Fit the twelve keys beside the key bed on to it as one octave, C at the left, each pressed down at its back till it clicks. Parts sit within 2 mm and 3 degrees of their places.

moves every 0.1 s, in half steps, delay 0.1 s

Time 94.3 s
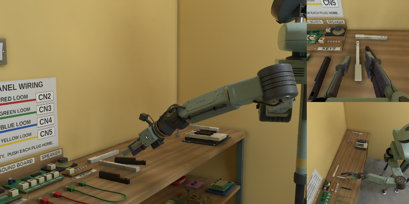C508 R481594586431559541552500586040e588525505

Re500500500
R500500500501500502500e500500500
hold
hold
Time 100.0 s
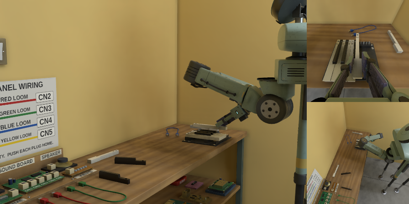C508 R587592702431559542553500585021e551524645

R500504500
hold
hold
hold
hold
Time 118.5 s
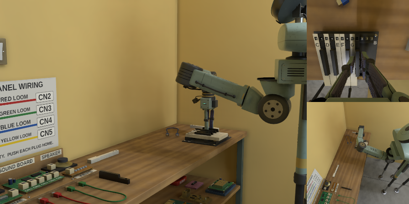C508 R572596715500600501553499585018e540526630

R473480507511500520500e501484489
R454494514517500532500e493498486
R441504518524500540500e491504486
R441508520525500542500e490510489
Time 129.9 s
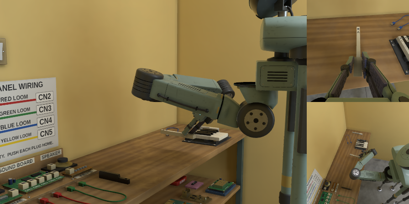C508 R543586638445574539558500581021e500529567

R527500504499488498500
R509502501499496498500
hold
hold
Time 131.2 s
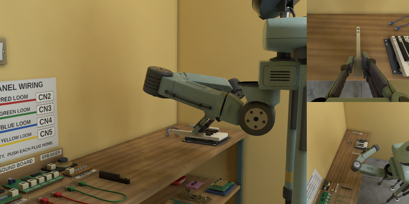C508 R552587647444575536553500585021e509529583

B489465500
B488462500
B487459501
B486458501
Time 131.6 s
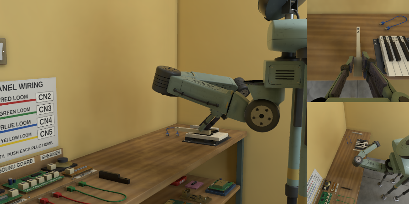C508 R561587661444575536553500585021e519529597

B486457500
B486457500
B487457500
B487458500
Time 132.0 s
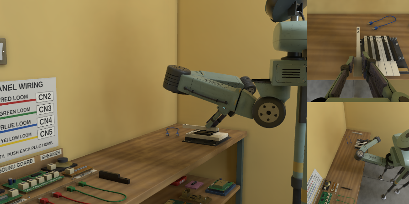C508 R572587677444575535553500585021e529529614

B487459500
B487461500
B488463500
B490467501
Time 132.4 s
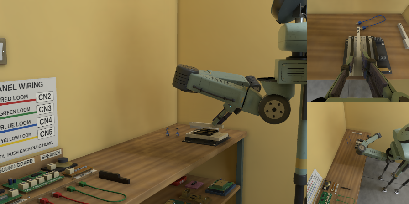C508 R581587693444575535553500585021e539529629

B491471501
B492475500
B493480500
B495484500
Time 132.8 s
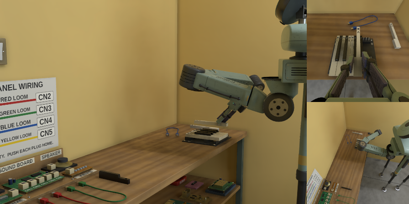C508 R588587703444575535553500585021e545529638

B497489500
B498494500
hold
hold
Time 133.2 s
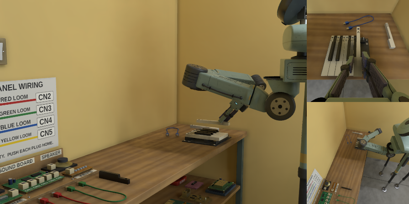C508 R590587707444575535553500585021e546529641

hold
hold
R500502500e501490497
R500504500e506480498
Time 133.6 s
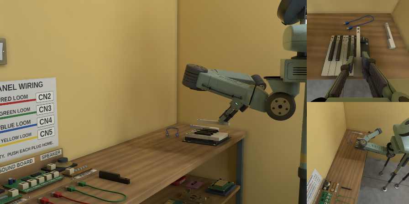C508 R590587706444575535553500585021e547528641

R502510499e506480500
R502518499e508486504
R499522498e503496503
R499522498
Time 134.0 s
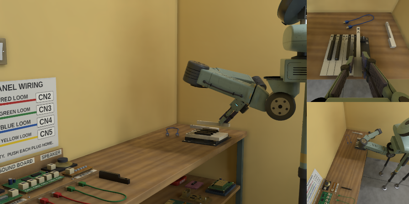C508 R590590706443575535553500585021e548525641

R500516500
R500508500
hold
R500500500
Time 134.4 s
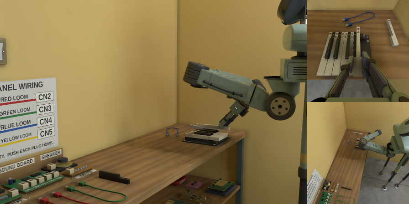C508 R590592706444575535553500585021e548526642

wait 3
R501504502
R499508503
R499512503501498502500
R501514502
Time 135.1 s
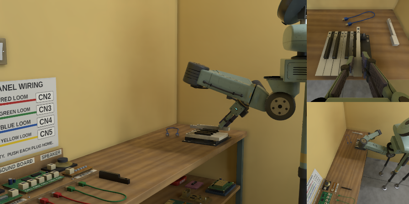C508 R590594707443575535553500585021e548527643

R500516500
R500516500
R500514500
R500512500
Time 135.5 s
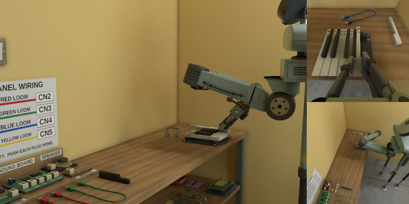C508 R590597707443574535552500585021e548528644

R502510499
hold
hold
R500502500
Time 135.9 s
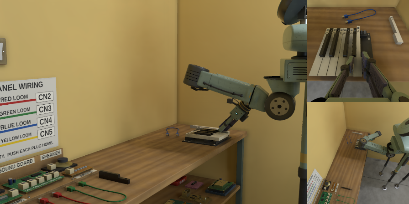C508 R590599707442574535552500585021e548529645

hold
hold
R500500500499502498514
R500500500499502498509
hold
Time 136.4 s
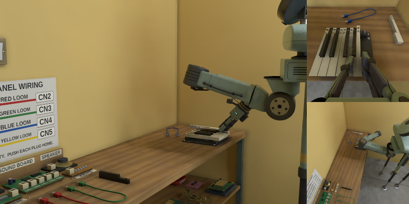C508 R590599707443574535553500585025e548529644

hold
R500500500
R500492500
R500480500
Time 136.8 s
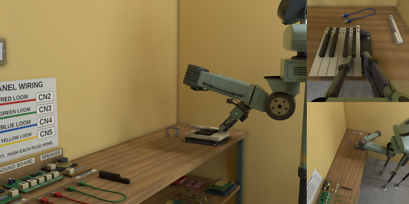C508 R590598707443574535553500585031e548529644

R496466501
R489460506
R467472515
R441488526
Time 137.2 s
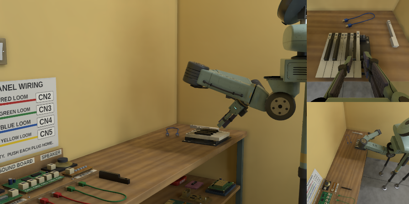C508 R587591708443574535553500585031e547526640

R417502537
R404508541
R406512541
R415514536
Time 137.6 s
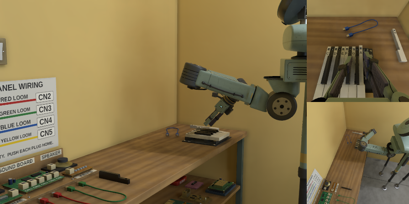C508 R568592717443575535553500585031e543528630

R443512524
R469508513
R489508506
R498510501
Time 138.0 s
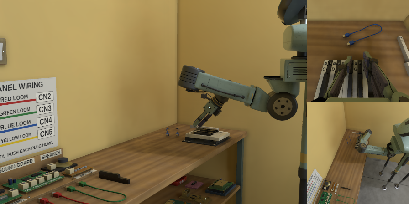C508 R560594720443575535553500585031e541530628

R500514500
R500516500
R500518500
R500520500
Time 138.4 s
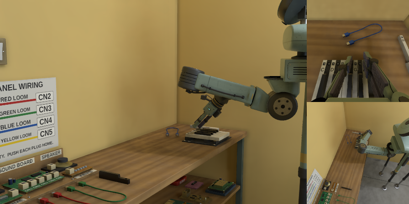C508 R560596720443574536553500585031e541531628

R502518499
R502518499
hold
R499518498
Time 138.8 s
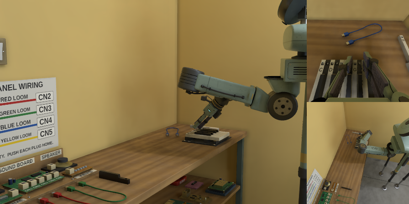C508 R560597720443573537553499585030e541532628

hold
hold
R499508498
R499496496495500498509
R498472494
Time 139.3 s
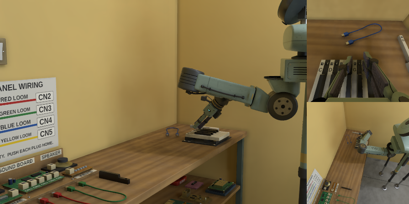C508 R560597720443574536553499585031e541531628

R495452491497496499500
R483456474497484499500e505470484
R465476453496472495500e502476474
R446492428495458491500e495490460
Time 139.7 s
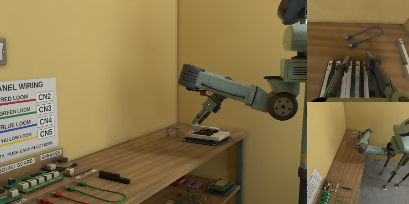C508 R557589716442576530546500589040e541526624

R430498408496444489500
R424500395495438487500
R420502390497436486500
R419502388499436485500
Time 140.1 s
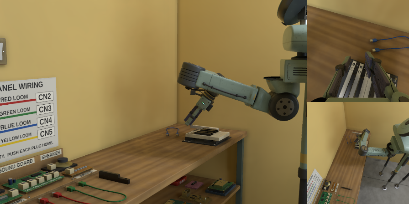C508 R542588696442582505508500600040e539526610

R420502386501434485500
R423502387501436485500
R422502385504434486500
R425502386504436488500e511500416
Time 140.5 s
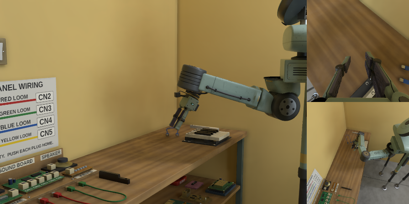C508 R526589672456588481462500592040e539529592

R424502384507436489500e521480421
R424500384509436489500e524484422
R429500387509436490500e521504427
R429502387510436492500
